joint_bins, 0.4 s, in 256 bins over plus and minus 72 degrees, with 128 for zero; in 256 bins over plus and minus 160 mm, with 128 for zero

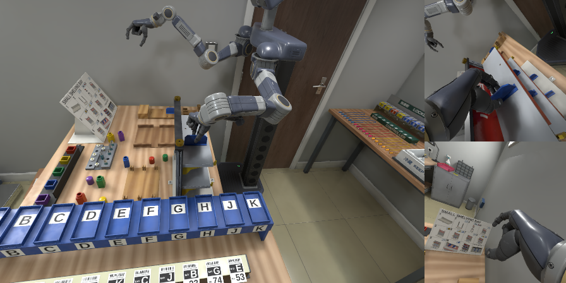R joints -34 85 38 61 -48 -70 6, 725 -79 1319, 40 8 -91, 90 -22 38, 36, tips 15 11 124, 23 82 126, 6 40 64, -10 40 66, -22 40 59. L joints 82 81 -66 53 111 -108 -116, 409 531 1125, 29 -2 -96, -1 100 -3, 18, tips 15 -30 125, 24 -63 126, 6 -64 125, -10 -40 66, -21 -39 59. Torso joints 682. Base. Camera 465 1178 1610, -15 -78 -61, -99 11 10

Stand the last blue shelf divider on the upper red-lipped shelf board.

128 128 128 128 128 128 128 92 128 128 128 128 128 128 128 128 128 128 128 128 128 128 128 129 134 129 129 134 125 132 48 128 128 128 128 128 128 128 128 128 128 128 128 128 128 128 129 128 128 128
